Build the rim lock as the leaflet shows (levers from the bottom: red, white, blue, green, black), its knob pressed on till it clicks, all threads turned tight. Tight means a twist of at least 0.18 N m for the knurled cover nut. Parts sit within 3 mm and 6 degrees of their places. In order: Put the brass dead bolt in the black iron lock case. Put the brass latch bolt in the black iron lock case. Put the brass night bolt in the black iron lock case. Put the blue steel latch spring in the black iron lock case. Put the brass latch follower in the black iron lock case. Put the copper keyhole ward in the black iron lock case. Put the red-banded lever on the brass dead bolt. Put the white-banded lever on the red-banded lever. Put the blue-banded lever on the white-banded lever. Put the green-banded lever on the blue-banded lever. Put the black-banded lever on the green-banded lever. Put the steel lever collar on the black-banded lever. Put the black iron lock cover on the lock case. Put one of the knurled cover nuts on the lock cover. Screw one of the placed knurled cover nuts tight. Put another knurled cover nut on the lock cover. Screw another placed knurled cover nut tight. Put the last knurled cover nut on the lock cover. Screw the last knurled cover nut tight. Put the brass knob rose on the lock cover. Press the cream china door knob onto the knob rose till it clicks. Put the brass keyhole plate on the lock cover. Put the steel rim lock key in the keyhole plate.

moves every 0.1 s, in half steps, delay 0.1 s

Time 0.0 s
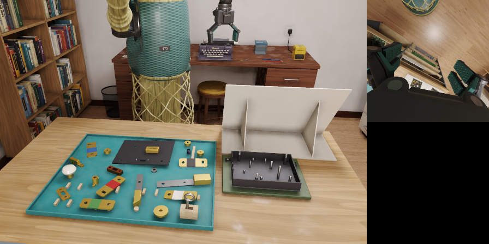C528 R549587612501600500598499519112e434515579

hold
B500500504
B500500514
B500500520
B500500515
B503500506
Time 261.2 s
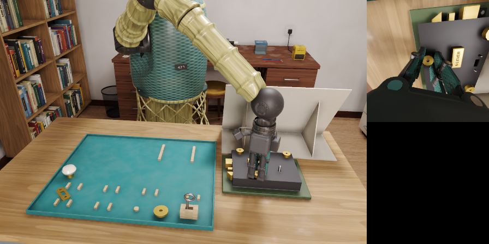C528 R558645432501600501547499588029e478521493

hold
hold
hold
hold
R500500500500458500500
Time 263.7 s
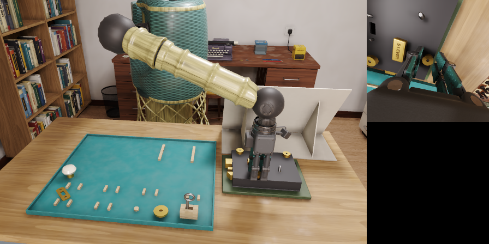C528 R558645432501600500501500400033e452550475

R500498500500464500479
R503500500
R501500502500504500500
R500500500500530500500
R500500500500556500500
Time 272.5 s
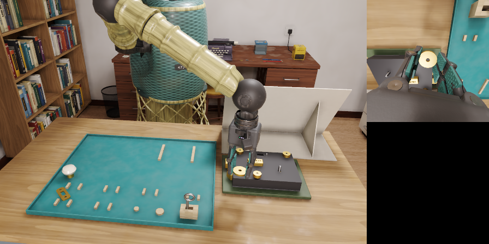C528 R546637427500600500409500541037e451529482

R599506535499516498500
R594504535499514498500
R585504533500514500500
R565504523500516500500e560506517
R542504516499514498500
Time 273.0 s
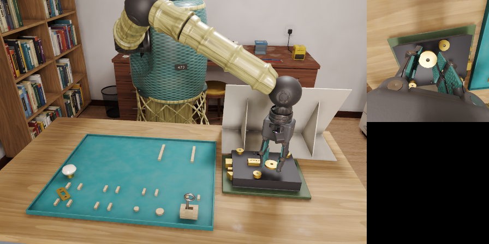C528 R572638437500600500416500554037e473532486

R519500508499508498500
R504498502
hold
hold
R501502502502500499500
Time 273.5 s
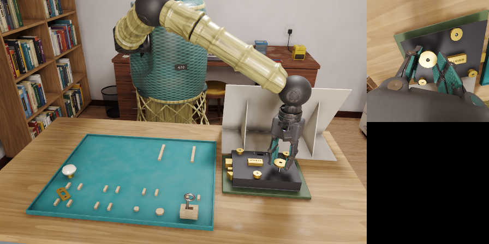C528 R578639439500600500420500560037e479532488

R502504503
R501510502
R501514502
R501518502
R500520500
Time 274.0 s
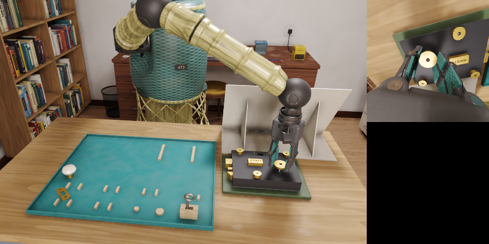C528 R578641440501600500420500560037e479534487

R500520500
R501518502
R501512502
hold
hold
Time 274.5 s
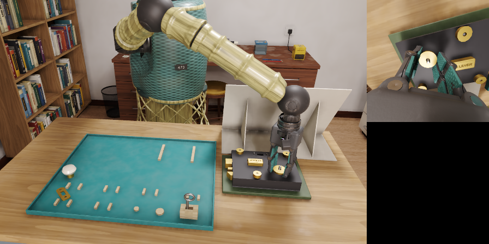C528 R578646440501600500420500560037e480536486

hold
R500500500500500500512
hold
hold
hold
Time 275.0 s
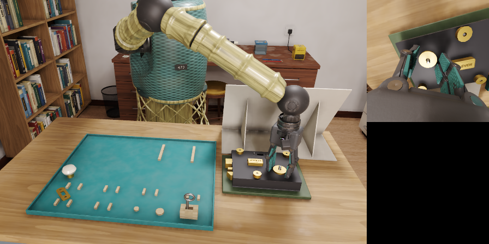C528 R578646440501600500420500560049e480536486

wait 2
R496478501
R484458502500500500508
R451462505
R415480507
R395492504
